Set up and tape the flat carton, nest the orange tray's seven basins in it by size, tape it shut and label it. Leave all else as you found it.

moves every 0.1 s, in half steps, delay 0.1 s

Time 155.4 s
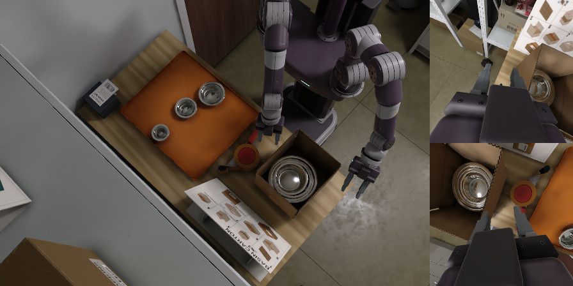C572 R521899375497595468404506526054e527797445 L596894317462564434413500549045e608799394

R433534588502522500500
R433538586502522502500
R433538586502524502500
R431536586502526500500
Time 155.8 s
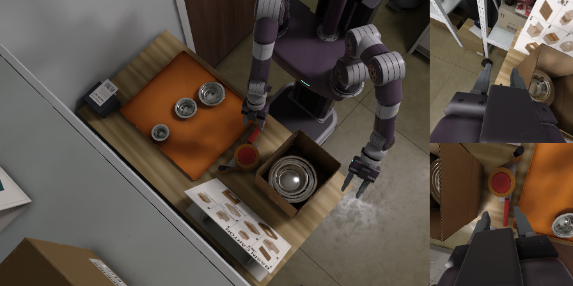C572 R508907392493595469409506541054e521797450 L596894318462564433413500549045e608799394

R431536586502528500500
R429538588502530500500e465514524 Le500500498
R427538590500532502500
R427538592500532502500
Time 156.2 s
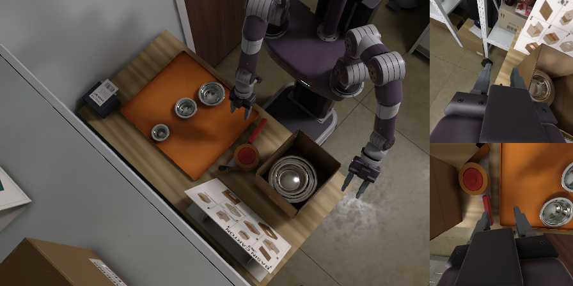C572 R494915409487595472419506558054e515799455 L596894318462564433413500549045e608799393

R427536592500534500500
R427538592500534500500
R427542590502536500500
R431546588502536500500
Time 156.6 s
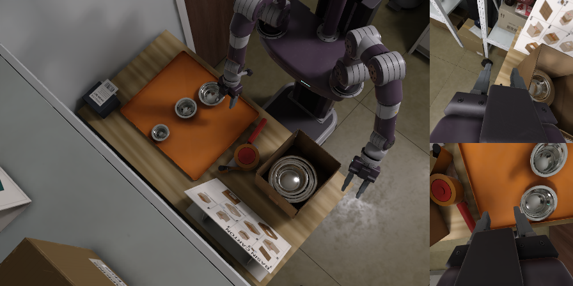C572 R480923426481595475435506576054e504803458 L596894318462564433413500549045e608799393

R435554582502536502500
R442566577500532502500
R459554556502524502500
R482526529
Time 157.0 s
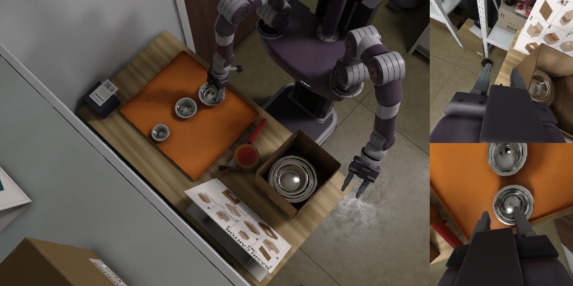C572 R467935442476595481454507589054e492813461 L596894318462564433413500549045e608799393

Re619554585
Re623550583
Re623548583
Re623548585
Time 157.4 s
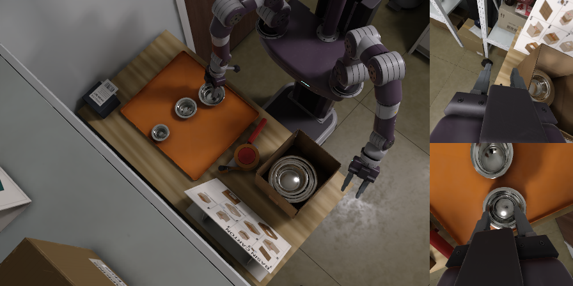C572 R466937443475595482457505590054e491814461 L596894318462564433413500549045e608799393

Re623548585
hold
hold
R500502502498500500484
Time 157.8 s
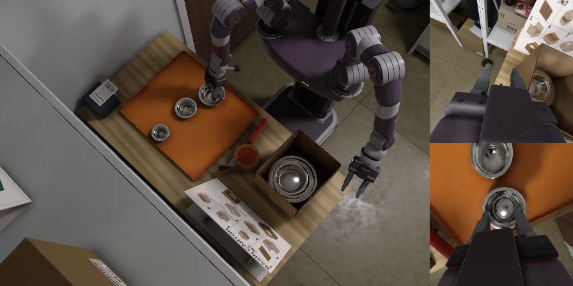C572 R466937443475595482457505590054e491814461 L595894318462564433413500549045e608799393

R498522500
R494544500500502500500
R494552500
R498550502
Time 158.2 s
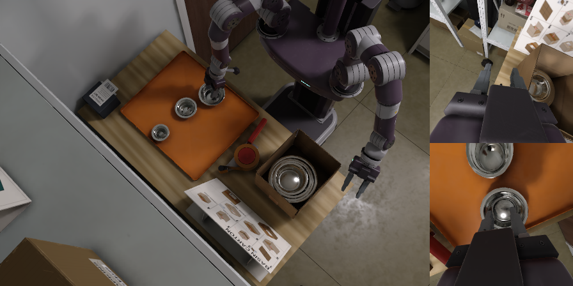C572 R465944443475595482458506590038e487821459 L596894318462564433413500549045e608799394

R500544502
R502540502
R502524502
R502508502
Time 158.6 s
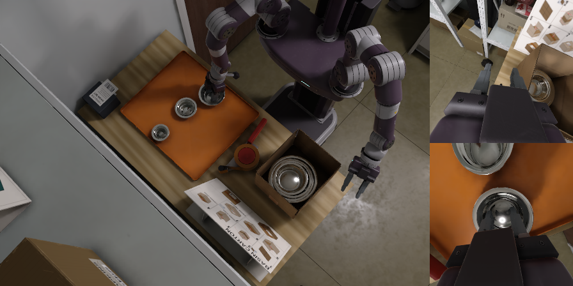C572 R465952443475595483458505590038e484829456 L595894318462564433413500549045e608799393

hold
hold
hold
hold
R500498500498492500540
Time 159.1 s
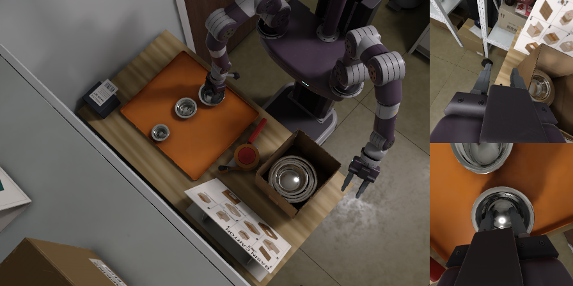C572 R465952443475595482458505590038e484829456 L595894318462564433413500549045e608799393

R500498500498484500540
R502498502500482500540
R502496502500482500539
R500472500
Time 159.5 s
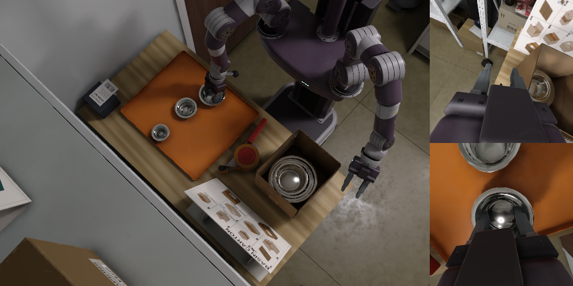C572 R465952443477595479447506585056e483829458 L595894318462564433413500549045e608799393

R500446500500496502500
R502424500
R506416496502500502500
R517410479504494502500
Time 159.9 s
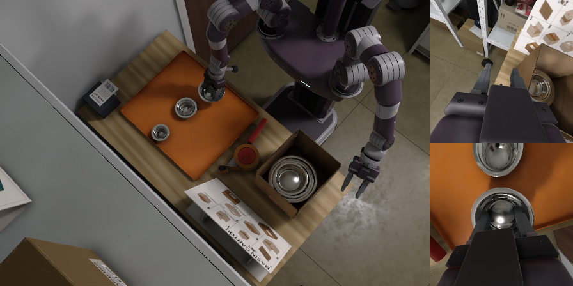C572 R466938443476595479446505584056e489816461 L595894318462564433413500549045e608799393

R534414460504484502500
R552428439502474500500
R562446425502470500500
R567456420500468500500
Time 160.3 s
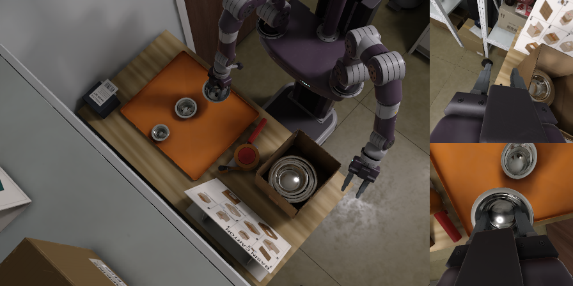C572 R475923431478595478433502574057e504803460 L596894318462564433413500549045e608799394

R571456416498466498500
R573454414498466498500
R573454414498468498500
R575458414498470498500
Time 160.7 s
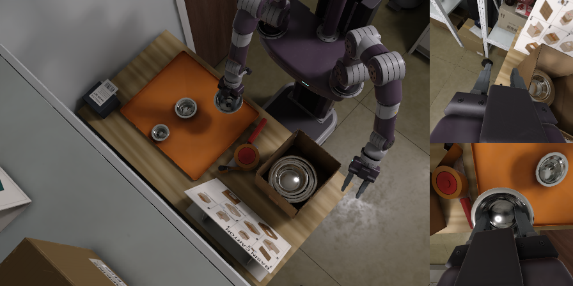C572 R488914414484595473418502557057e514798457 L596894318462564433413500549045e608799394

R579458412498470498500
R579456414498472498500
R575454416498474498500
R575456416498476498500
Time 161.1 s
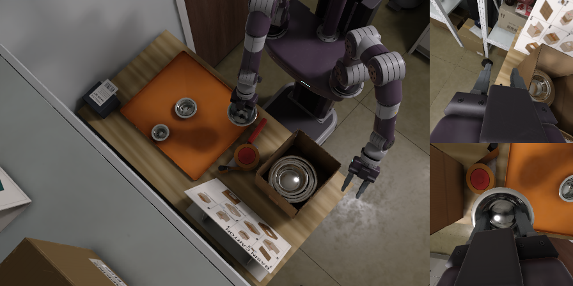C572 R503905397490595471408502540057e522795454 L596894317462564433413500549045e608799394

R571458418498478496500
R571460418498480496500
R571462416498480498500
R573472414498480498500
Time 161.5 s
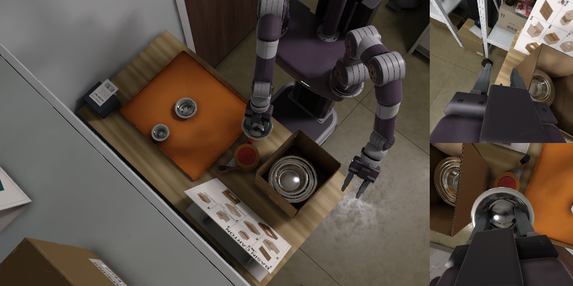C572 R518897379495595469404503526057e527796448 L596894318462564433413500549045e608799394

R573482414498482498500
R577490412498484498500
R575494412498486498500
R575494414498486498500
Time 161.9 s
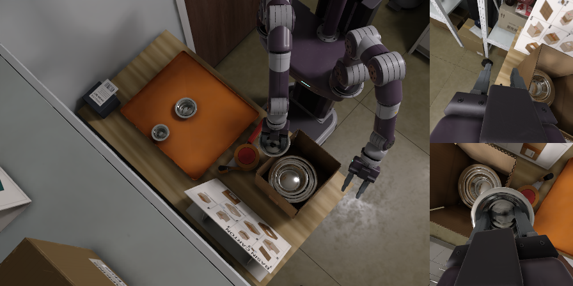C572 R533895361499595469401504515057e533803437 L596894317462564433413500549045e608799394

R575498414498486496500
R571512418498488498500
R562534425498490498500
R545566448
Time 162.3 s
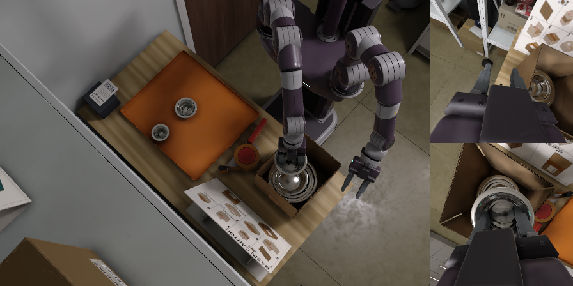C572 R547898344502595470400505506057e539816425 L596894317462564433413500549045e608799394

R523592477
R508608494
R502612502
R502614504
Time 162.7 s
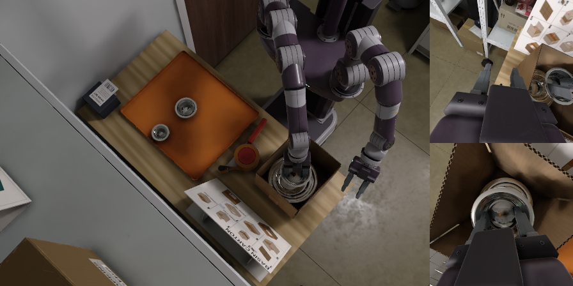C572 R550919340503595470400505506057e541830418 L596894318462564433413500549045e608799394

R502606504
R502592504
R500572504
R500550504
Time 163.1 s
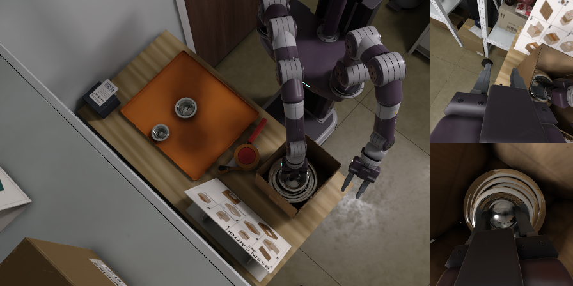C572 R550938340503595470400505506057e542843414 L596894317462564433413500549045e608799394

R500536504
R500518502
hold
hold
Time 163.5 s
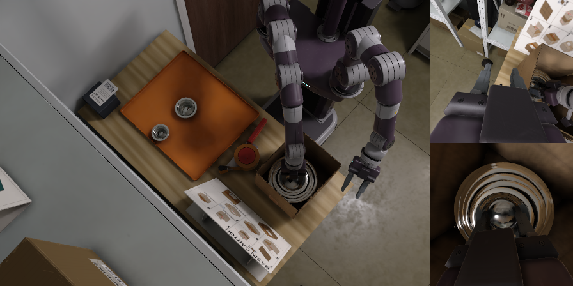C572 R550943340504595469400506506057e542847413 L596894318462564433413500549045e608799394

hold
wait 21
R500500502498498500490
R500500502498498500490
R500500502498500500490
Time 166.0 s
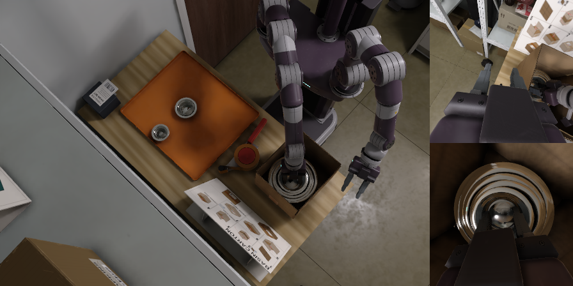C572 R550943340504595469400506505047e542847413 L596894317462564433413500549045e608799394

hold
hold
hold
R500484504
R500442504
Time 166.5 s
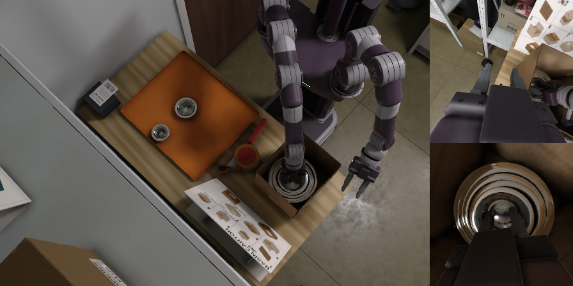C572 R550943340504595469400506505038e542846414 L596894317462564433413500549045e608799394

R500402502
R502384502
R500382502
R500384502
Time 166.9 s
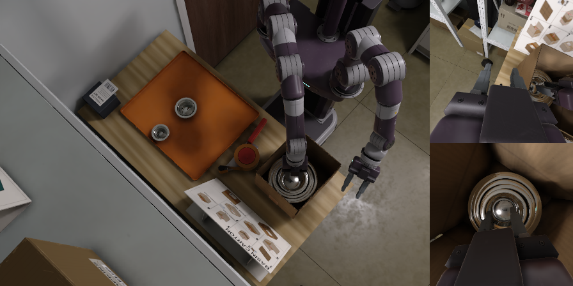C572 R550924340504595468400506505038e541831418 L596894318462564433413500549045e608799394

R494384506
R481394519502504500500
R460406532502508500500
R437440551502512500500
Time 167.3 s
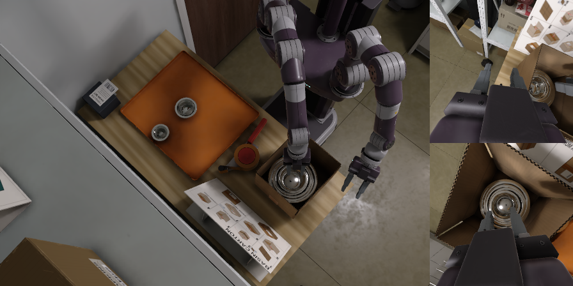C572 R548901342503595468400506507038e539816425 L596894317462564433413500549045e608799394

R418470565502516500500
R410492573502518500500
R406502575502520500500
R406508575502522502500
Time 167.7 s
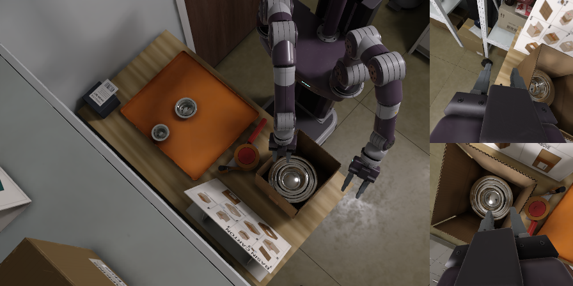C572 R531896355500595468402506518038e531806434 L595894318462564433413500549045e608799394

R406514575502522502500
R410522573502522500500
R408528573502524500500
R408532573502526502500
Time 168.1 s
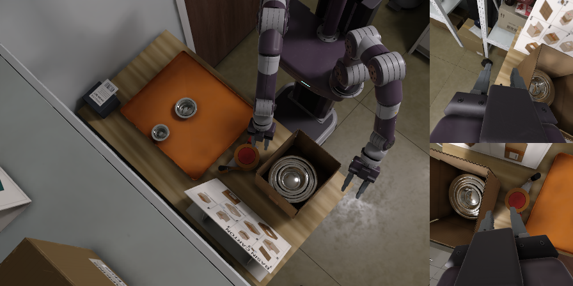C572 R512900370495595469406506533038e523802441 L596894318462564433413500549045e608799393

R410532571500526502500
R410534573500526500500
R412534573502526500500
R410536573502528502500
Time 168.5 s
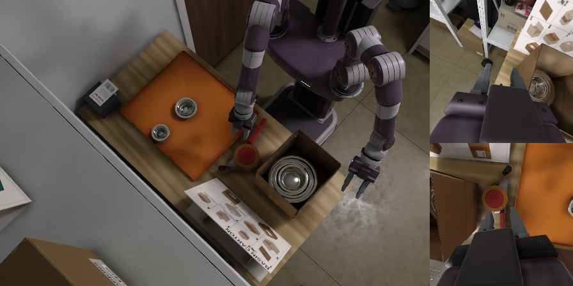C572 R493907383490595470413507550038e515802445 L596894317462564433413500549045e608799393

R408534573500530502500
R410536573500530502500
R410534573502530502500
R410534573502530500500
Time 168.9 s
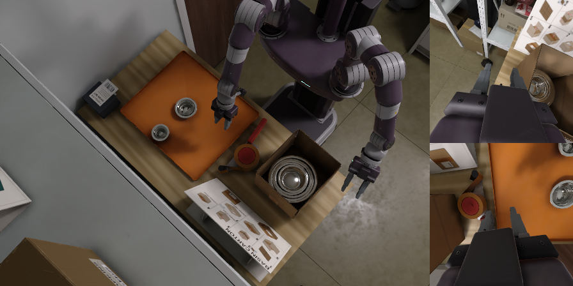C572 R475914397484595473425506566038e505805448 L596894318462564433413500549045e608799393

R408534575500532500500
R408536575500532502500
R410536573502530502500
R412540571502528502500
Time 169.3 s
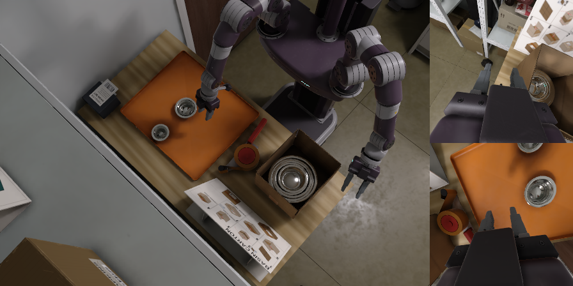C572 R456922412479595477441506581038e494810452 L595894318462564433413500549045e608799393

R416548569500526502500
R424562566500524500500
R435564556500520500500
R462540536500512502500
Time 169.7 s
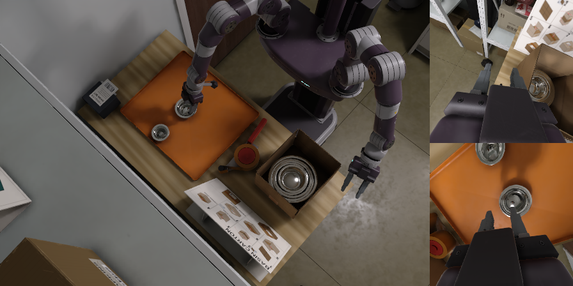C572 R440933424476595482457506590038e482820455 L595894318462564433413500549045e608799393

R487512517
hold
hold
R500500502
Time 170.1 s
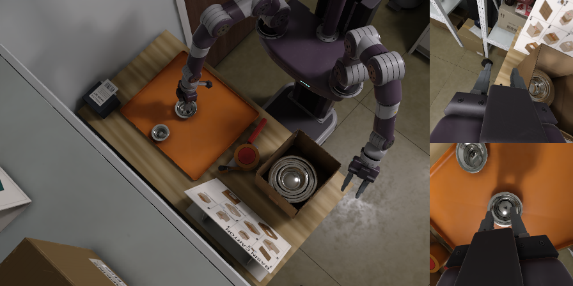C572 R437936427474595482460506591038e481821456 L596894318462564433413500549045e608799394

hold
hold
R500500502
hold
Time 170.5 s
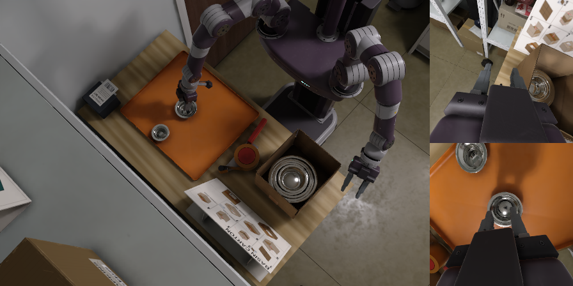C572 R437936427474595482460506591038e481822456 L595894318462564433413500549045e608799393

hold
hold
R500522502500502500484
R498546502
R500556502
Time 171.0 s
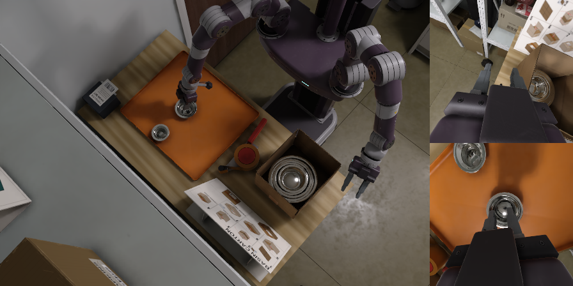C572 R436941427474595483460506592022e479826455 L596894318462564433413500549045e608799393

R500550502500500500500
R502546502
R502540504
R502524502
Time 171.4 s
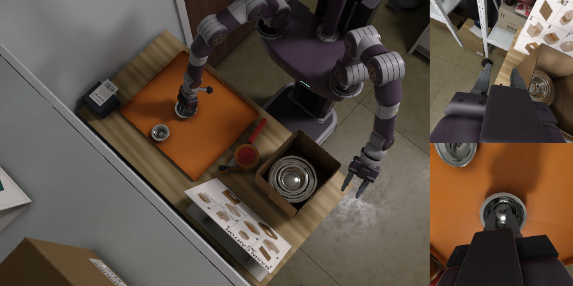C572 R436951427474595483460505592022e477834453 L595894318462564433413500549045e608799394

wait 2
R500500502500500500500
hold
R498500502500496500540
R500500500500490500540
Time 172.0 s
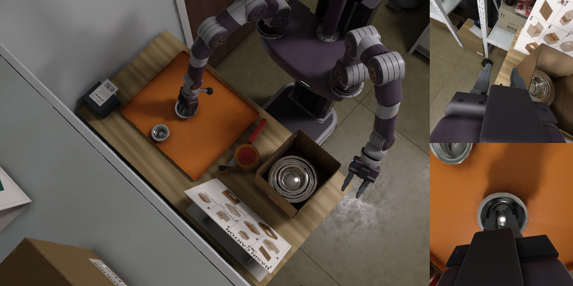C572 R436952427474595483460505592022e477836454 L596894318462564433413500549045e608799393

R502500502500484500540
R504500502498480500540e536528532 Le500500498
R502486502498484500540
R500462500500492500540
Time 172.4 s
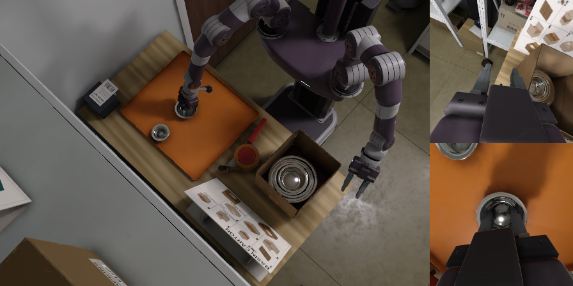C572 R436952427476595481450505586039e482839458 L596894318462564433413500549045e608799393

R498434498500498500540
R502418498502500500540
R515410491502498502540
R533410476504494502540
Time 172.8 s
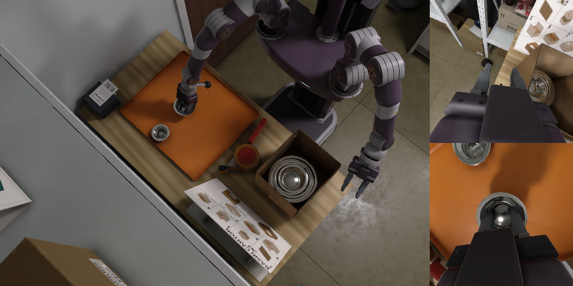C572 R436939427476595481448504586039e486826459 L595894318462564433413500549045e608799393

R554422459504488502540
R571440444502482500540
R582454437500476498540
R586458435500474498540
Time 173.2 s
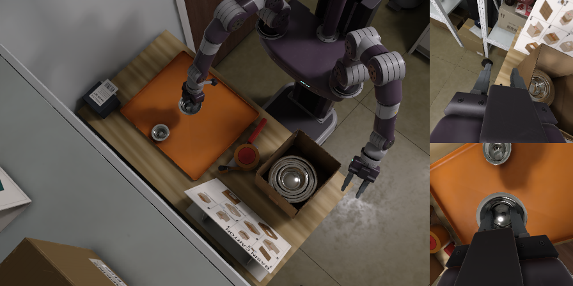C572 R448924418476595480440502580039e496815457 L595894318462564433413500549045e608799393

R588460435498474498540
R588460435498474498540
R588460435498474498540
R588460435498474498540
